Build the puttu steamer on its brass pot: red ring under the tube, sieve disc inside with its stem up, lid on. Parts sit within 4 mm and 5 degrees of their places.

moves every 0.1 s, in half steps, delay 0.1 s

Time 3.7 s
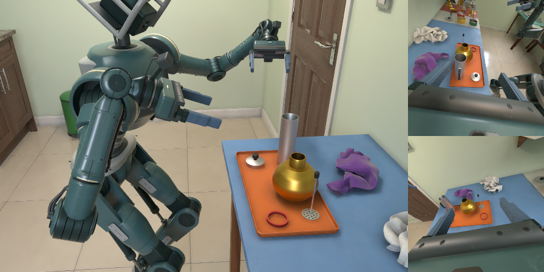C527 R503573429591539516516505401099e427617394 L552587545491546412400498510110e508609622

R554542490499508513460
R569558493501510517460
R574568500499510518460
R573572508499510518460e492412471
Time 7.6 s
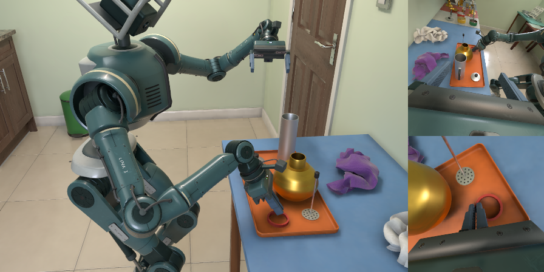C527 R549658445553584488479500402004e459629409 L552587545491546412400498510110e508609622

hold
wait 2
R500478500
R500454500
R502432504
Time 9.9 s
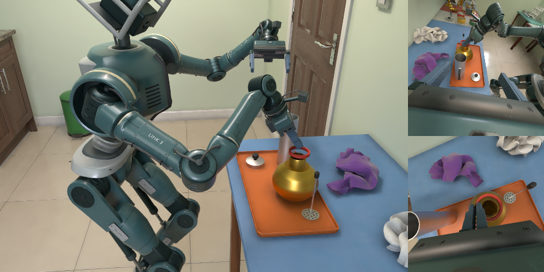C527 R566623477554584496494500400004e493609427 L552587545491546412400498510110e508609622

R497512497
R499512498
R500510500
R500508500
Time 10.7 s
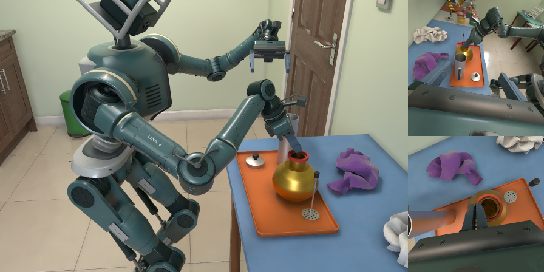C527 R565626477554584496494500400004e491611426 L552587545491546412400498510110e508609622

hold
hold
R499492498
R496476502
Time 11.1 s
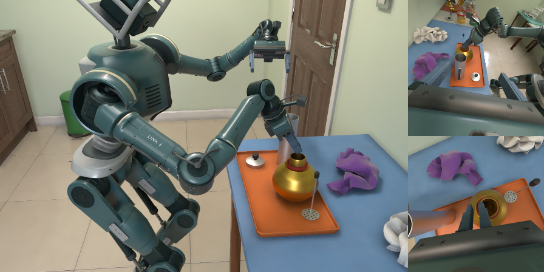C527 R565626477555584496494500400014e491611426 L552587545491546412400498510110e508609622

R491458519500494500500e512474504
R485450543500488500500e519458505
R483448563500482500540e525460518
R482452575500478500540
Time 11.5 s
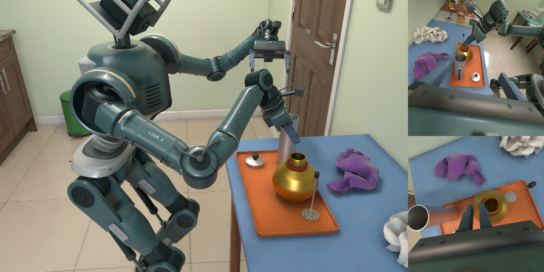C527 R563618481555584499498500400014e494605426 L552587545491546412400499510110e508609622

R480454582502476499540
R479452585502474499540
R485466578500474500540
R497492566500476500540
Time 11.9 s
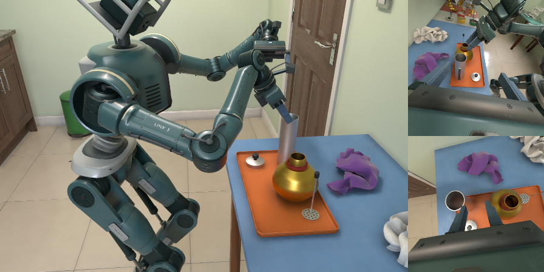C527 R559607498554583509516500401045e500599435 L552587545491546412400498510110e508609622

R506514545500480500540
R510524524500484500540
R508522510502490499534
R505512502
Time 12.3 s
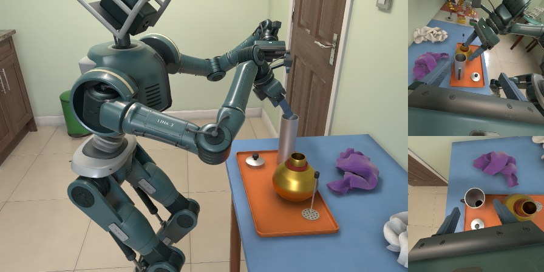C527 R559609509552584517531500405081e502599440 L552587545491546412400498510110e508609622

hold
hold
hold
R508514503
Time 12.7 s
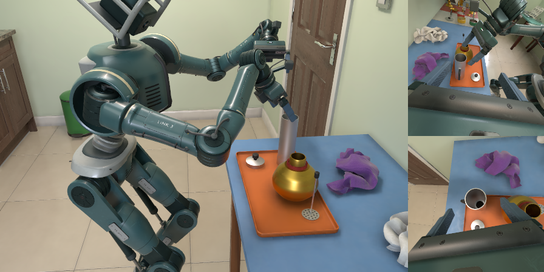C527 R560610509552583519533501406106e501600439 L552587545491546412400498510110e508609622

R518528506
R525538507
R525540509
R521536509
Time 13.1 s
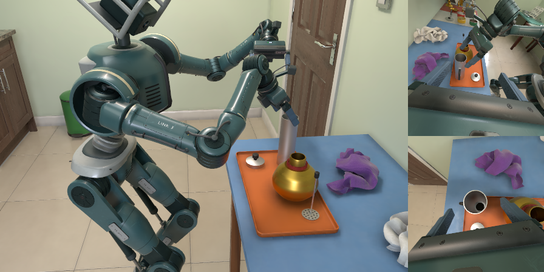C527 R563615510552583519533501406106e501602441 L552587545491546412400498510110e508609622

R516528506499500498470
R514522503
R510518502
R505512502
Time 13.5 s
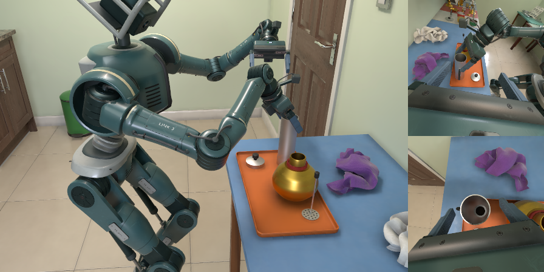C527 R567622512553583518533500406096e501605442 L552587545491546412400498510110e508609622

hold
hold
R500498500500500500460
R500498500500500500460
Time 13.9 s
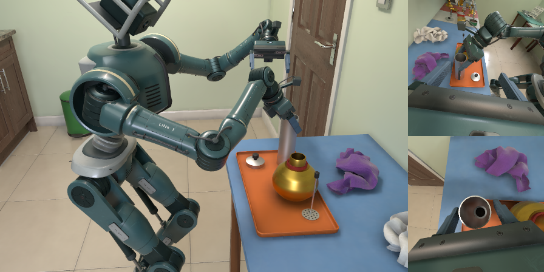C527 R568624512553583518533500406076e501605443 L552587545491546412400498510110e508609622

R500500500500500500460
R500500500500500500460
R500500500500500500460
R500500500500500500490
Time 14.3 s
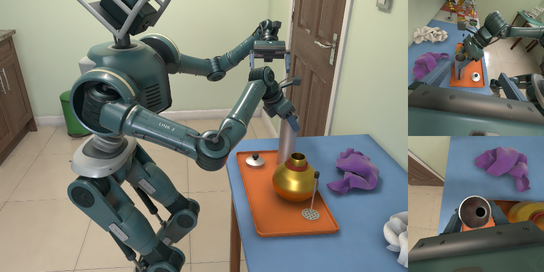C527 R568623512553583518533500406056e501605443 L552587545491546412400498510110e508609622

R500500500500500500490
R500500500500500500490
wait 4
R498478505
R494454507
R494430490
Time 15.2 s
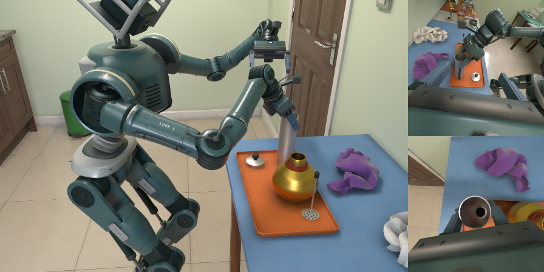C527 R568621513552583518533500406056e501604443 L552587545491546412400498510110e508609622

R493414468500500500500
R496408450
R498410442
R498412438e497458473
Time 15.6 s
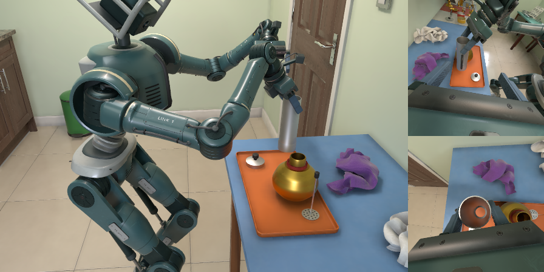C527 R566602505552583518533500406056e503595440 L552587545491546412400498510110e508609622

R498412434e496460476
R498428423
R498450412
R499482409
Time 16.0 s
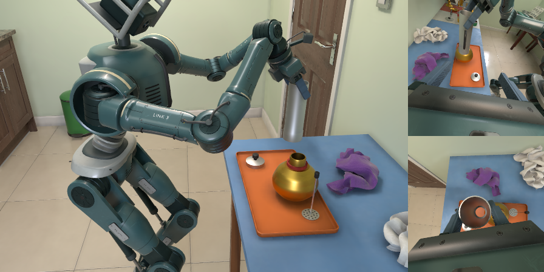C527 R566586489552583518533500406056e501587433 L552587545491546412400498510110e508609622

R499506414
R499518435
R497518458
R498512479
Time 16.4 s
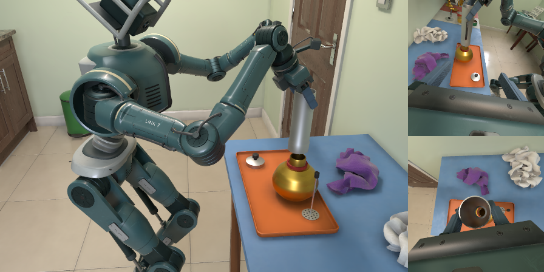C527 R566587473552583519533500406056e495588422 L552587545491546412400498510110e508609622

hold
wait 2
R500498500
hold
R501506502
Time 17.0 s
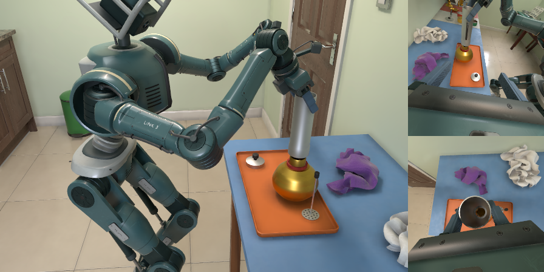C527 R566588471552583518533500406056e494589420 L552587545491546412400498510110e508609622

R501512502
R500516500
R500516500
R500518500
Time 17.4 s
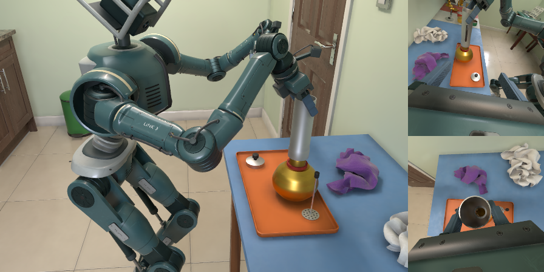C527 R566591471552583518533500406056e494591420 L552587545491546412400498510110e508609622

R498520501
R498520501
R500518500
R500510500
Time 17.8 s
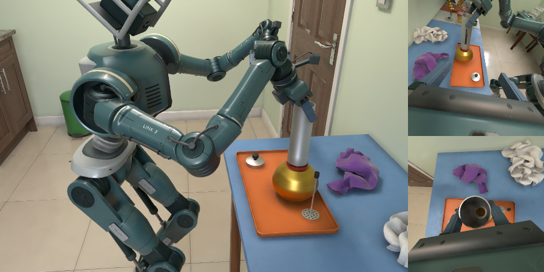C527 R566595471552583518533500406056e493594419 L552587545491546412400498510110e508609622

hold
hold
R500500500500500500520
hold
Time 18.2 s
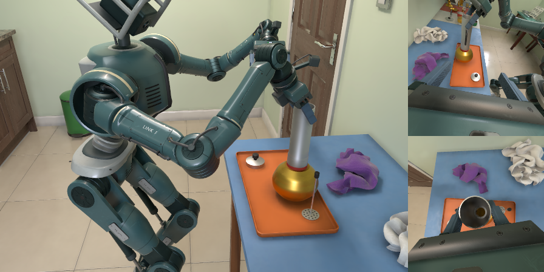C527 R566596471552583518533500406057e492594419 L552587545491546412400498510110e508609622

hold
hold
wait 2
R495492498
R487474495
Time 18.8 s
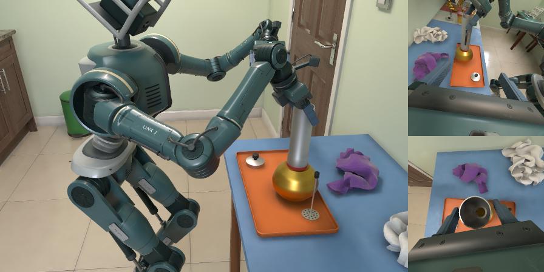C527 R566596471552583518533500406076e492594419 L552587545491546412400498510110e508609622

R477452492
R468434490
R464424481500502500500e492442482
R462424466499506503500e476424464 Le500500500
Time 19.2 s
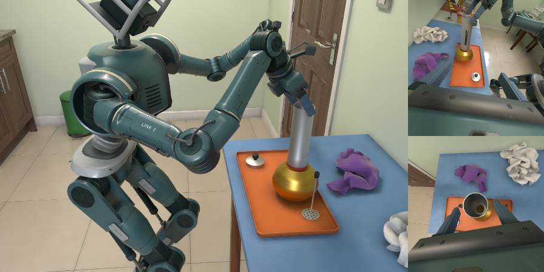C527 R561587469553583518533500406076e492589418 L552587545491546412400498510110e508609622

R467438442500510504460e466426460
R479462420501516508460e455446456
R494500414500522511460e464476465
R508540425498524512464e477506477
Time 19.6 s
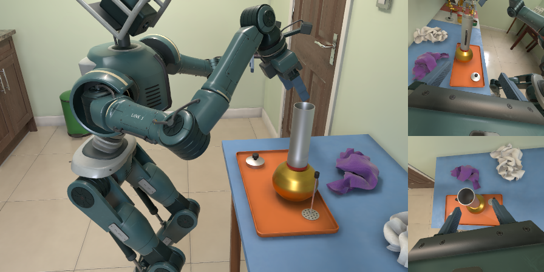C527 R555574457551585514525501403066e485575409 L552587545491546412400498510110e508609622

R520574448498524512500
R524590475499524509500
R527596491499522509500
R527596497499520509500
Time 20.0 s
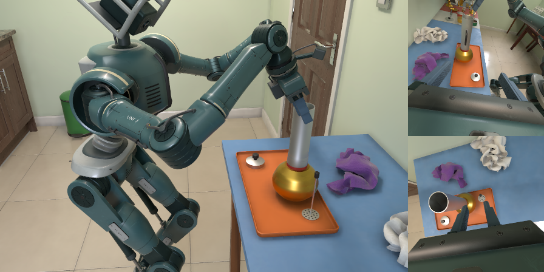C527 R558587446545589504507501400030e482579405 L552587545491546412400499510110e508609622

R524592496499520509500
R522584495499518507500
R518570497498514505500
R513550499500510504500
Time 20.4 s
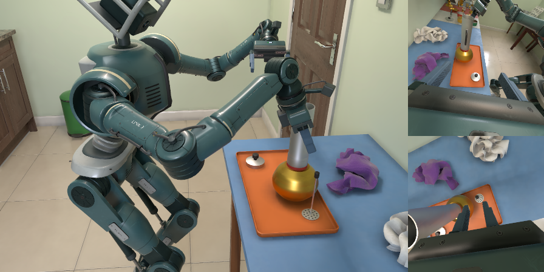C527 R564607445540592497492501400030e484587408 L552587545491546412400498510110e508609622

R508530499499508503500
hold
R500502500500500500500
hold
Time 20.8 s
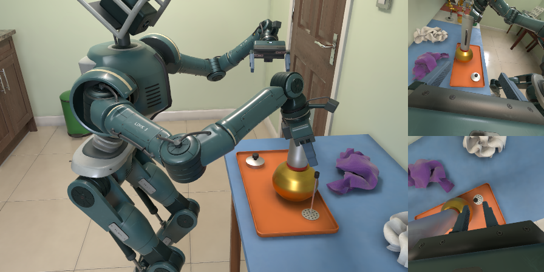C527 R566615444537593494486500401030e485590409 L552587545491546412400498510110e508609622

hold
R506514500
R513528499
R514538498
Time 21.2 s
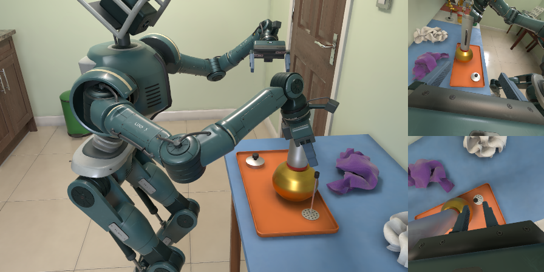C527 R566616444537593495486500401030e485590409 L552587545491546412400499510110e508609622

R514538498
R512532497
R510522498
R504512498
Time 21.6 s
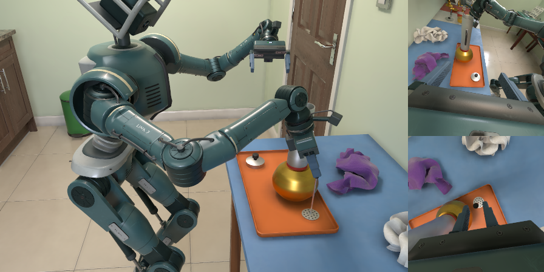C527 R569624444537593495486500401030e486593410 L552587545491546412400498510110e508609622

hold
R500500500
R500500500500500500470
hold
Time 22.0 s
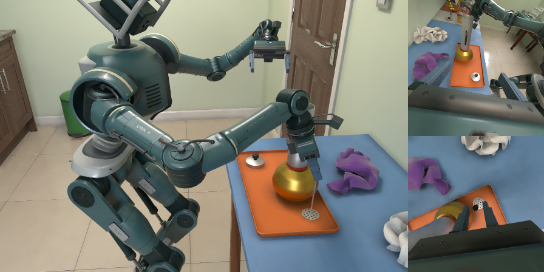C527 R570625444537593495486500401030e486594410 L552587545491546412400498510110e508609622

hold
hold
hold
hold
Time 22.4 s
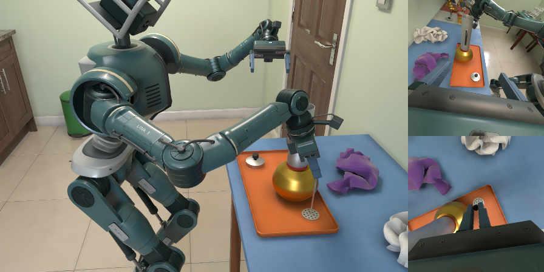C527 R570625444537593495486500401011e486594410 L552587545491546412400498510110e508609622

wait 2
R501480502
R499456503
R494432502
R489414505500498500500
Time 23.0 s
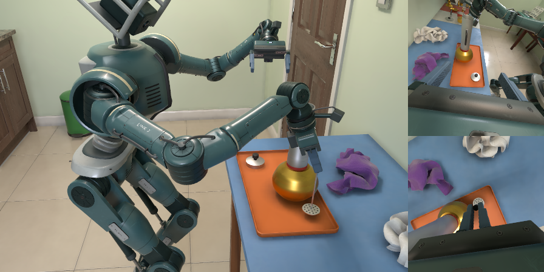C527 R570619444537593495486500401011e486592411 L552587545491546412400498510110e508609622

R483404505500496500500
R481402506
R482400508500496500500
R480402509e503440507
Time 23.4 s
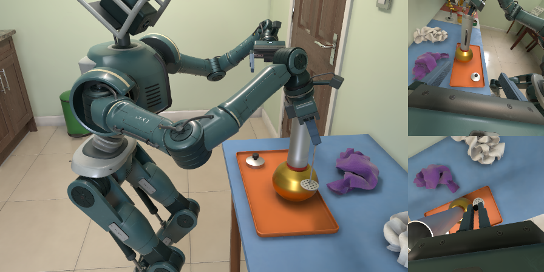C527 R566598445537593495489500401011e488582411 L552587545491546412400498510110e508609622

R479402507500496500500e495424504
R479400507e490418506
R479398507502496499500e487414510
R480402509e482412514
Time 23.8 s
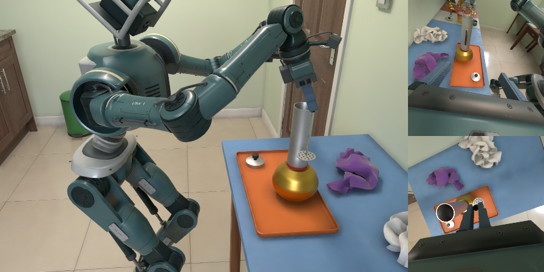C527 R561576447537593496491500400011e487567413 L552587545491546412400498510110e508609622

R483402511500496500500e482412525
R486406519500496500500e484418535
R494416542500496500500e497430549
R506434565499494498500e513448562
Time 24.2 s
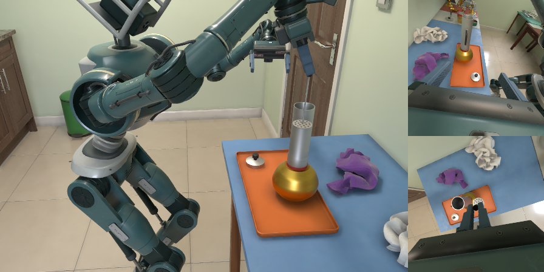C527 R558555450537593498494500400011e483548418 L552587545491546412400498510110e508609622

R519468577
R523494575500496500500
R520506559
R514508540
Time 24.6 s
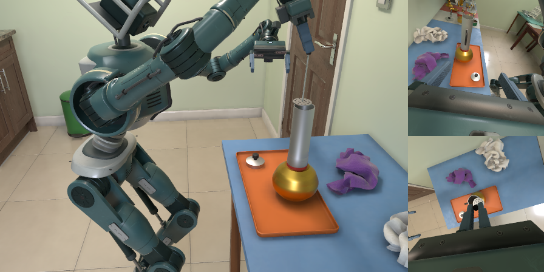C527 R561549466537593499498500400011e487540432 L552587545491546412400498510110e508609622

R508506518
R502502506
hold
hold
R504506498
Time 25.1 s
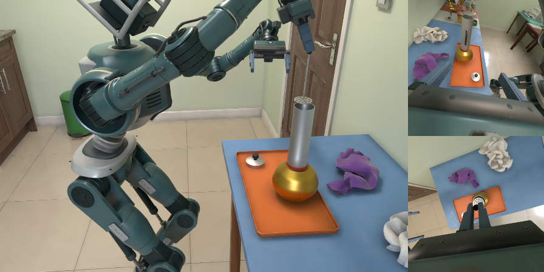C527 R562550470537593499498500400011e489540435 L552587545491546412400498510110e508609622

R509512496
R507514497
R504510498
R500512500
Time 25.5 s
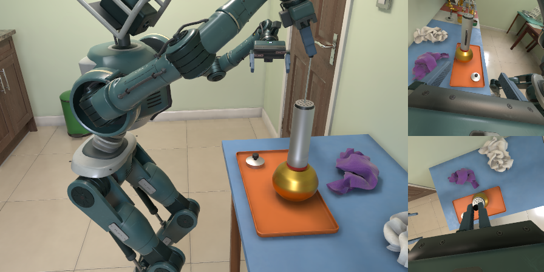C527 R564552470537593499498500400011e490541435 L552587545491546412400498510110e508609622

R500516500
R500528500
R500540500
R500560500
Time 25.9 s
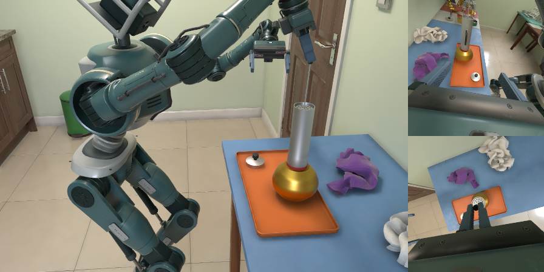C527 R564557470538593499498500400011e490543432 L552587545491546412400498510110e508609622

R500578500
R500588500
R500588500
R500578500
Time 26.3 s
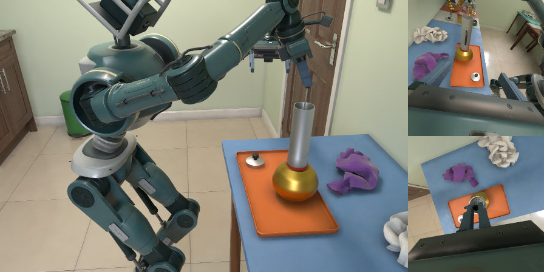C527 R564575470538593499498500400011e491552425 L552587545491546412400498510110e508609622

R498568501
R500552500
R500536500
R500524500
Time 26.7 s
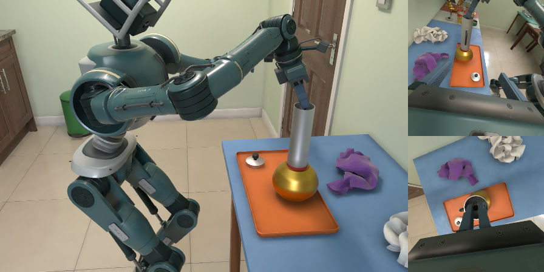C527 R564588470537593499498500400011e491559421 L552587545491546412400498510110e508609622

R500514500
R500508500
hold
hold
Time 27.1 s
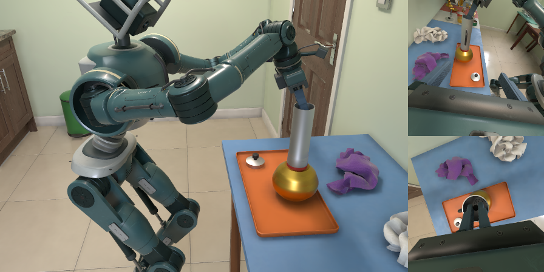C527 R564591470538593499498500400011e491561420 L552587545491546412400499510110e508609622

R500502500501500502510
R500502500500500500507
R500502500
hold
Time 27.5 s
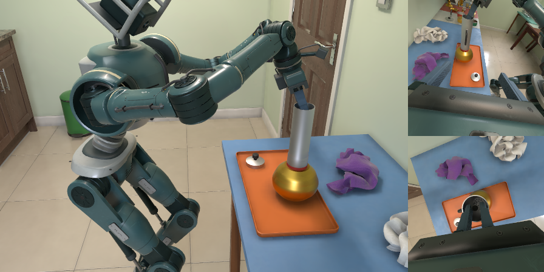C527 R564591470538593499498500400018e491561420 L552587545491546412400498510110e508609622

R500488500
R498468501
R496444502
R494422502500498500500
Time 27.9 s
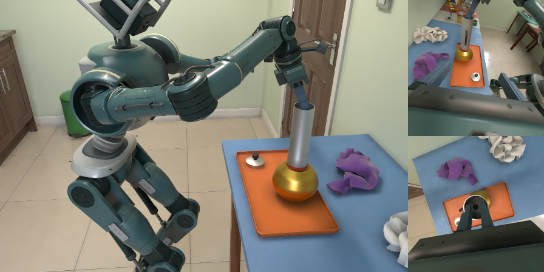C527 R564587470538593499498500400018e491559420 L552587545491546412400498510110e508609622

R480424519500496500500
R458448544501492497500
R447486559502488495523
R448528561502486495500
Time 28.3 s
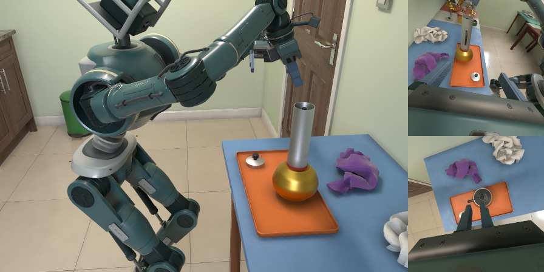C527 R557573476539592501503500400018e490552423 L552587545491546412400498510110e508609622

R453562554500486496500e497520482
R462582544500486496500e499528481
R467588540502486495500
R469588539502486495500
